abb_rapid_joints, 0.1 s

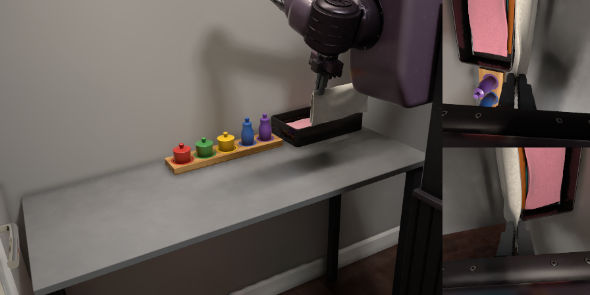R joints 118 57 -123 127 -68 -8 66, 441 -228 212, 27 0 -96, 96 -1 27, 4. L joints 110 4 -111 103 -69 0 98, 443 -44 213, 27 0 -96, -96 1 -27, 4. Torso joints 793. Base. Camera -661 833 646, 83 -38 -41, -44 -89 -7
T_ROB_R: MoveAbsJ [117.7,57.2,-123.3,126.6,-67.5,-8.4,66.3], vmax, fine, tool0;
T_ROB_R: g_MoveTo 4.3;
T_ROB_L: MoveAbsJ [110.1,3.6,-110.5,103.0,-69.2,-0.4,98.1], vmax, fine, tool0;
T_ROB_L: g_MoveTo 4.4;
Set_torso [793.0];
Set_base [0.0,0.0,0.0];

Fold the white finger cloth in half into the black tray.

T_ROB_R: MoveAbsJ [117.4,56.0,-123.6,122.6,-65.4,-9.3,64.0], vmax, fine, tool0;
T_ROB_L: MoveAbsJ [109.9,2.4,-111.6,98.8,-68.4,-1.4,95.2], vmax, fine, tool0;
T_ROB_L: g_MoveTo 4.1;
Set_base [0.0,0.1,0.0];
